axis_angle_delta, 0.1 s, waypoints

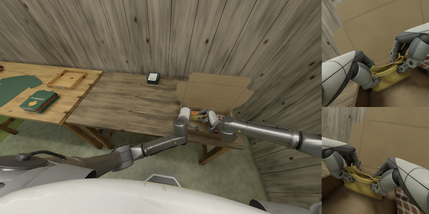R 598 -204 74, 37 45 -81, 91 0 41, 6, tips 17 40 134, 25 61 135, 6 63 135, -12 57 132. L 598 -126 75, 40 -28 -87, -91 0 -41, 6, tips 17 -40 134, 25 -62 134, 6 -62 135, -11 -58 132. Base. Head 9 52. Camera 130 9 735, 61 9 -79, 15 -99 0

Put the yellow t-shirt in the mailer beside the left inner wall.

right position: -1.2 0.0 -1.0; rotation: -0.08 1.00 0.00 1.0; gripper: 0.0; thumb: 0.2 2.0 -0.8; index: -0.1 -1.1 -0.4; middle: 0.0 -0.7 -0.3; ring: 0.0 -0.1 0.0
left position: -1.2 0.0 -1.0; rotation: -0.09 1.00 0.00 1.0; gripper: 0.0; thumb: 0.2 -2.0 -0.7; index: -0.1 1.0 -0.4; middle: 0.0 0.6 -0.3; ring: 0.0 0.1 0.0
base: 0.0 0.0 0.0
head: -0.4 0.1
